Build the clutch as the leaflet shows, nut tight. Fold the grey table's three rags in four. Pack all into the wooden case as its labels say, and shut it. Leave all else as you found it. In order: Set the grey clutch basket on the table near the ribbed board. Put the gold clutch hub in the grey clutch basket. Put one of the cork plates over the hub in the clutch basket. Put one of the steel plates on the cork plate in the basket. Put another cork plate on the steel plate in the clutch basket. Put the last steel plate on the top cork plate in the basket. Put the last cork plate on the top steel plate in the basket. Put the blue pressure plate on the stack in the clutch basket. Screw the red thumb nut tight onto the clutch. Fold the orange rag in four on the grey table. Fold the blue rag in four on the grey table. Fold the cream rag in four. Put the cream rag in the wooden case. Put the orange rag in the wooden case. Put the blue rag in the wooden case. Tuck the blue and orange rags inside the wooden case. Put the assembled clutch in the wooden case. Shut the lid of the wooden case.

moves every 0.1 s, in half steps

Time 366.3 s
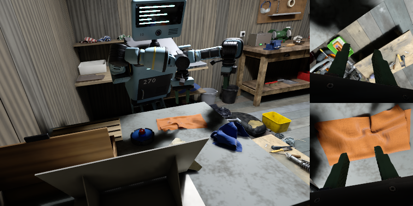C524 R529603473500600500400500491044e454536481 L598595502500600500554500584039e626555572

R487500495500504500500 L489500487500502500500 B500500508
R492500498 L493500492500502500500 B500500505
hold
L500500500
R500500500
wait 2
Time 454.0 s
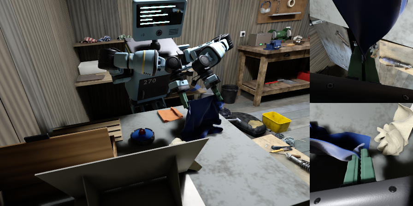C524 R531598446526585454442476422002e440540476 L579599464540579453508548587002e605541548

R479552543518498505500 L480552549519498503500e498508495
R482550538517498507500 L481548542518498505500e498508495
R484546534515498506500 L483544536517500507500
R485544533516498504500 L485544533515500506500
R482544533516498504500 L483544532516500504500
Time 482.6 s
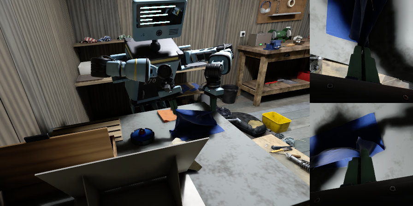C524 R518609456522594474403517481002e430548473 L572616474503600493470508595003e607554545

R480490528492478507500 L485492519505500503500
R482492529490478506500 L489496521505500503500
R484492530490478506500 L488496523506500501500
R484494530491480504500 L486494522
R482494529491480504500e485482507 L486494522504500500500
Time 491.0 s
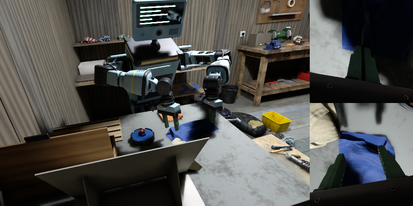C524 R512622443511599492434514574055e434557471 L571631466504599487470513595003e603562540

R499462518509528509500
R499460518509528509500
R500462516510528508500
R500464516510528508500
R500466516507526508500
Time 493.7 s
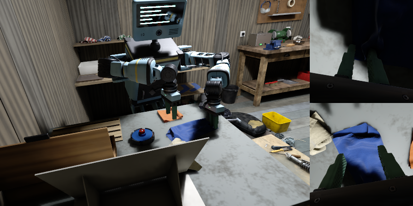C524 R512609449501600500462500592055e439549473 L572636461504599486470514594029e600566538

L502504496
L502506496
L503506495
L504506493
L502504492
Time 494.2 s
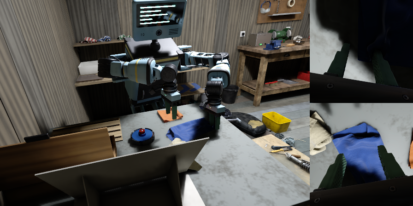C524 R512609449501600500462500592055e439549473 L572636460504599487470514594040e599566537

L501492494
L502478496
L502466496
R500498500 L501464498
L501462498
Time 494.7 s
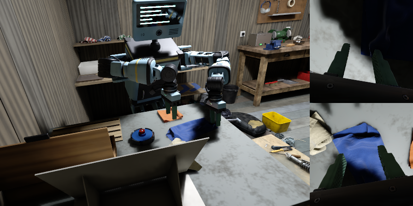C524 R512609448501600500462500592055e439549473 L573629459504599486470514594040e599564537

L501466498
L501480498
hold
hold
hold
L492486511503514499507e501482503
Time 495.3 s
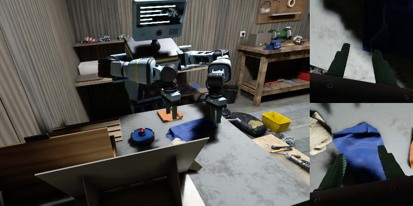C524 R512609448501600500462500592055e439549473 L573625459504599486470514594040e599561537

L485472524505526498500e505476507
L482466529507532499500
L482466529507532499500
L482468529507532499500
L482466529507530499500
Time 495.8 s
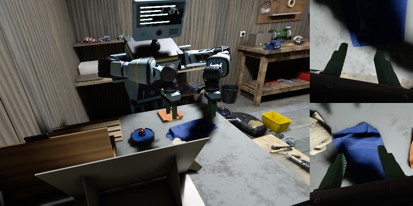C524 R512609448501600500462500592055e439549473 L568617466502600491497509600047e601556540

L482468529507530499500
L482468529507530499500
L483466527506532501500
L482466529508532502500
L482468529509530500500
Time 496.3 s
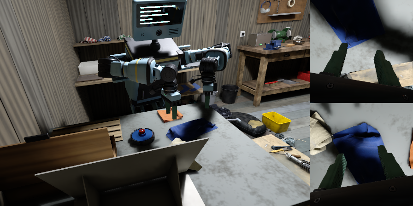C524 R512609448501600500462500592055e439549473 L563608474500600497526503597047e602552542

L484470525507528499500
L490480515503518499500
hold
hold
L500502500
hold
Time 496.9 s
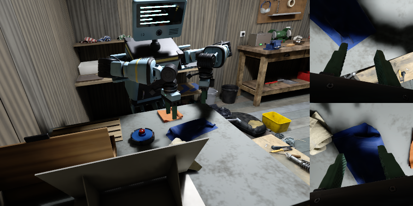C524 R512609448501600500462500592055e439549473 L561604477500600500539500592047e602550542

R496500500 L496500498 B500500501
R492500498500502500500 L493500496500502500500 B500500504
R486500497 L488500493500504500500 B500500507
R481500497500504500500 L485500490500504500500 B500500509
R475500496500506500500 L480500487500504500500 B500500511
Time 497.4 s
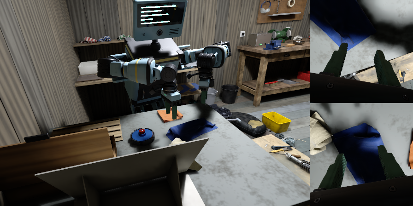C524 R512609448501600500462500592055e439549472 L561604477500600500539500592047e601550543

R469500494500506500500 L476500485500506500500 B500500514
R466500495500506500500 L473500483500506500500 B500500516
R463500493500508500500 L469500481500508500500e470494479 B500500518
R459500491499508502500 L468500480500508500500 B500500520
R456500492501508503500 L464500478500508500500 B500500521
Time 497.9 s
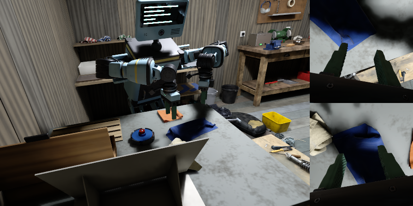C524 R512609448500600500462500593055e437549469 L561604477500600500539500592047e597549544

R455500491502508501500e460494503 L462500477500510500500 B500500522
R452500492500510500500 L461500476500510500500 B500500523
R452500492500510500500 L461500476500508500500 B500500523
R452500492500508500500 L461500476500510500500 B500500523
R452500492500508500500 L461500476500510500500 B500500524
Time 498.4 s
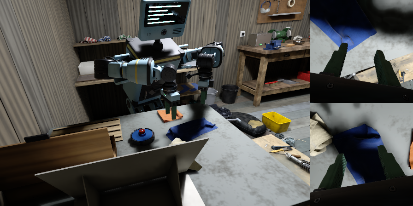C524 R512609448500600500462500593055e437549465 L560604477500600501539499592047e592551547

R452500492500510500500 L462500477498510499500 B500500523
R454500493500510500500 L462500477498508499500 B500500522
R456500492500508500500 L464500478500508500500 B500500521
R461500492500508500500 L468500480500508500500 B500500520
R464500494500508500500 L472500480500508500500 B500500518
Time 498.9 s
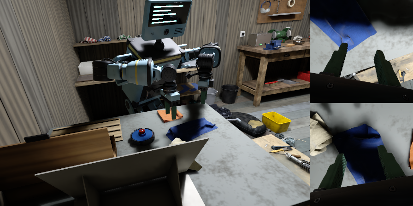C524 R512609448500600500462500593055e436550462 L560604477501600501539499592047e587552549

R467500493500506500500 L473500483500506500500 B500500516
R471500495502504501500 L476500485500504500500 B500500514
R475500496502504501500 L482500488500504500500 B500500511
R481500497500504500500 L486500492500504500500 B500500509
R488500498 L489500494 B500500507
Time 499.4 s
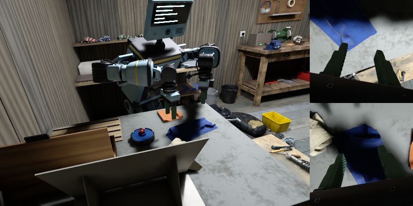C524 R512609448500600500462500593055e436551460 L561604477500600501539499592047e583552550

R494500499500502500500 L493500496
hold
hold
hold
R511500501500488500491 L503502504498506499500
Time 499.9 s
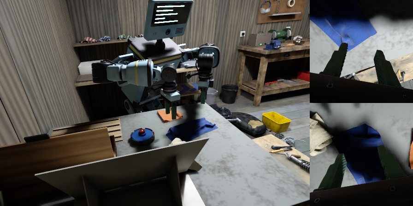C524 R512609448500600500462500593055e436551460 L560604477501600501539499592047e582553550

R521500503501474498500 L502506508497512496500
R525502504503468499500 L503506511497514496500
R525502504502468501500 L503506511496514498500
R524500502500470500500 L504506509495514497500
R524500502501470498500 L504506509496514495500
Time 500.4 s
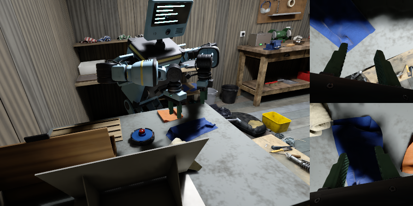C524 R518609449500600502439499579046e441552459 L561605480503600497549501587047e586552553

R523502504503470499500 L504506509497514496500
R523502504503470499500 L504506509497514496500
R526500503501470498500 L504506509496514498500
R526500503501470498500 L504506509496514498500
R525502504500470500500 L504506509497514496500
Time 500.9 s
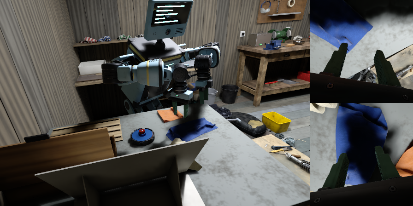C524 R524609450501600504421498561046e448553459 L562607482506600494559502580047e591552556

R523502504500468500500 L503506511496516495500
R523502504503468499500e524496502 L504506509495514497500
R523500504503470499500 L504506509496514498500
R525500504501470498500 L504506509497514496500
R524502502501470498500 L503504511497514496500
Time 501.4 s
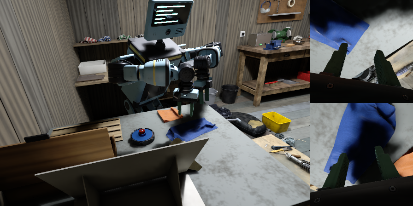C524 R531610451500600505406498534046e455553459 L563609485508599489571502571047e594552559

R524502502500470500500 L501506510497514496500
R523500504502470501500 L504506509496514495500
R523500504503470499500 L504506509495514497500
R523502504501470498500 L504506509496514498500
R526502503501470498500 L504506509497514496500
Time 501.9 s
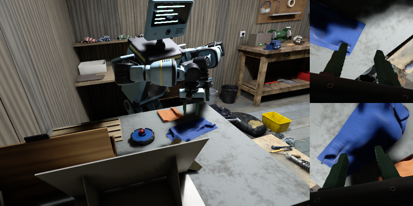C524 R536610451499600507400498509046e462554459 L564610487510598484579502561047e598552562

R524502502501470498500 L502506508497514496500
R523502504501470498500 L501506510497514496500
R523500504502470501500 L503506511497514496500
R523500504502468501500 L504506509495514497500
R524502502501470498500 L504506509495514497500
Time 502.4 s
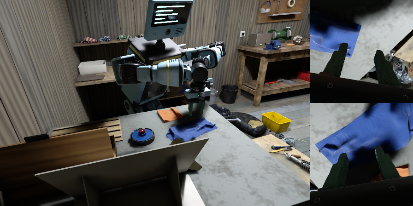C524 R544610452497600508403499477046e469555461 L565612490511597480587501549047e601552565

R524502502501470498500 L504506509497514496500
R525504504500472500500 L501506507497512496500
R533514511500482500500 L496516495498508499500
R542528519 L493524485
R548536521 L489530478
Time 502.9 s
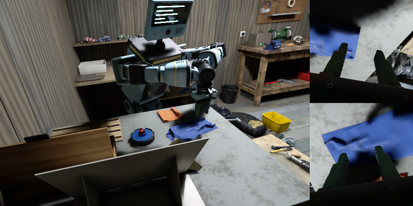C524 R552614455496600508409500458046e478558463 L565615489511597477591500541047e602554565

R548536521 L487530477e480510478
R548534521 L489528478
R548534521 L489526478
R548536521 L489530478
R546532520 L488528480
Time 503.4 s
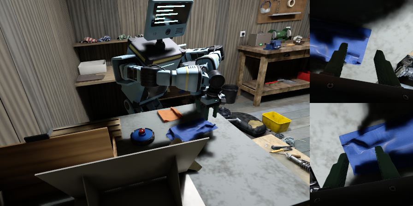C524 R564622460496600508409500459046e491563469 L562622484511597477591500541047e597558559

R527520513 L492516489
R509506505 L497504496
hold
hold
R498514499 L498514499
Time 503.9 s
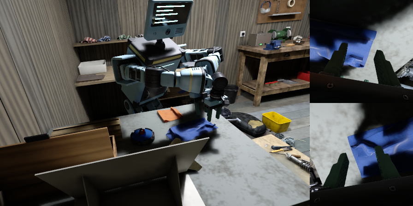C524 R568626462496600508409500459046e495565471 L561625482511597477591500541047e596560558

R499528497499500502500 L498528499497500501500
R497538496500500504500 L498536499496502503500
R499536497497500505500 L498534499498502504500
R497534496 L497534501
R497532496498498504500 L496532500498500504500
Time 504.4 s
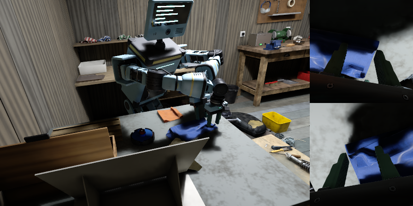C524 R568634461493600506409496459046e497569472 L560634482509597475591502541047e596565558

R497520496 L498520499
hold
R500500500
hold
hold
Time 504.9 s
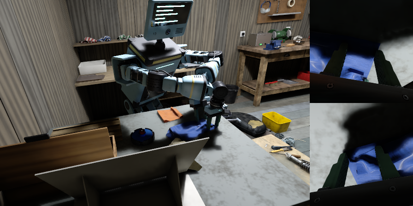C524 R568637461492600506409495458046e497570472 L560636481508596474591504541047e597567558

R502504501 L500504500
R502506501 L500506500
R500508500
R498510499
R498510499
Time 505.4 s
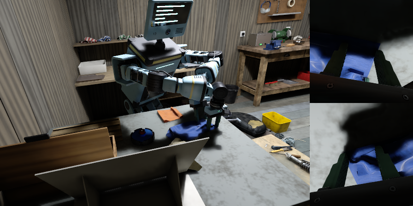C524 R568638461492600506409496458046e497571472 L560636481508596474591503541047e597567558

R498512499499502502492 L501508498500500500492
hold
R498510499501500503490 L500508500502500501492
R496510498501500503493
R496510500500500504490 L498508499500500500493
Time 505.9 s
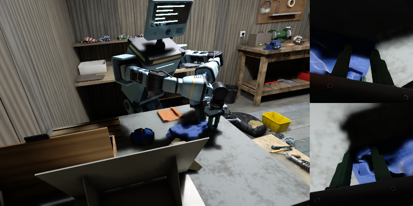C524 R568638461493600506409496458031e497571472 L560636481508596475591503541032e597567558

hold
R496510498500500504492 L498508499501500503493
hold
R496508498499500502493 L500508500499500502493
R496510498499500502500
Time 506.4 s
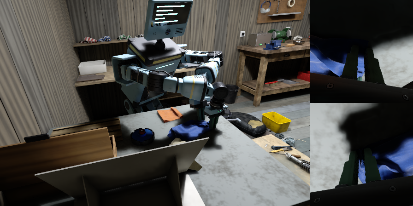C524 R568638461491599506409494458012e498571473 L560636481508596474591503541012e597567558

R498510499501500503494 L498508499502500501494
R498510499500500504494 L498508499502500501494
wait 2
L501508498
R498508499
hold
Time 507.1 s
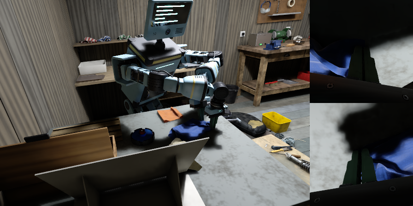C524 R567638461490599505409493459004e499571473 L560636481508596474591504541001e597567558

R498510499
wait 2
R501504498500500500500 L500506500501500498500
R503500499501500498500 L500504500502500496500
R504494500 L500500500505500496500
R504490500501500498500 L502498501505498496540
R506488501 L502494501502498496540
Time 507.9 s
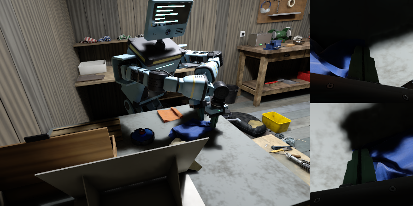C524 R568637461491599505409494458003e499570473 L560636481510597477591500541001e595566557

R505486503 L499488502501500498540
R505486503 L498486499500500500531
R505488503 L500486500
R505488503 L500486500
R505488503 L500486500
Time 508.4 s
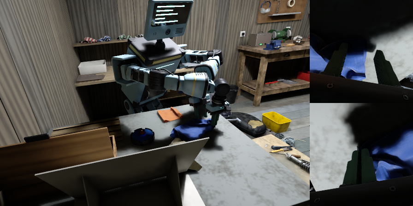C524 R570634462491599505409494458003e500569474 L560633482511597477591500541046e595564557

hold
L500496500
hold
R500500500
hold
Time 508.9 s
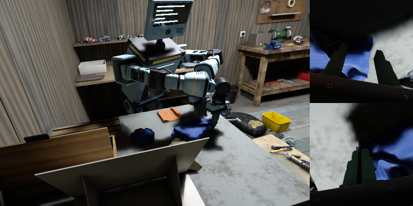C524 R570633462491599505409494459003e500568474 L560631482511597477591500541046e595563557

hold
hold
hold
L498508499500500500497
L496516495500500500497
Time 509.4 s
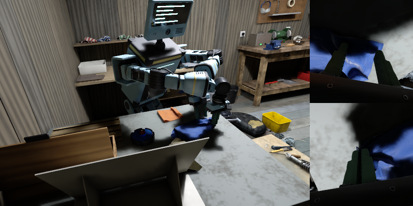C524 R570632462491599505409494458003e500568474 L560632481511597477591500541046e595564557

L494518494
L494516494500500500497
L497512496500500500497
hold
L500504500
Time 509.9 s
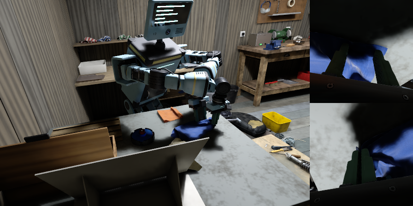C524 R570633462491599505409494458003e500568474 L559635480511597477591500541043e594566556

L500506500
hold
hold
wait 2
L500504500
L501506498
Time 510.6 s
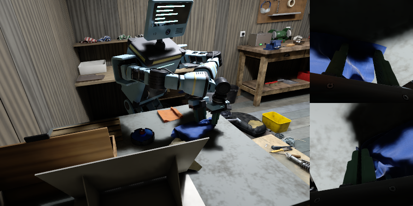C524 R570633462491599505409494458003e500568474 L559636480511597477591500541043e594566556

L501508498
L501510498
hold
L500508500
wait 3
L501508498501500498500
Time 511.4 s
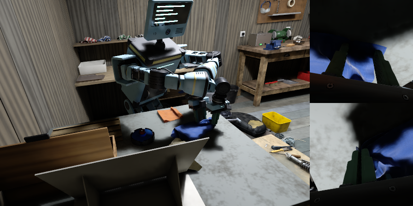C524 R570633462491599505409494458003e500568474 L559636480511597477591499541043e594567556

hold
L502508501501500498500
L502508501
L502508501501500498500
hold
L502508501501500498493
hold
